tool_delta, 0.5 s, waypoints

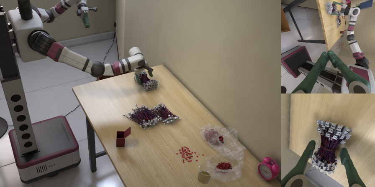R 87 1101 1502, 31 93 20, -78 37 -50, 73. L -302 941 1844, 30 49 -82, 31 -86 -40, 0. Camera 1153, 4 63 78, 100 -6 0

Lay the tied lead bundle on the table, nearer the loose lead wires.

R500500516501500500494 L500500499500500500500
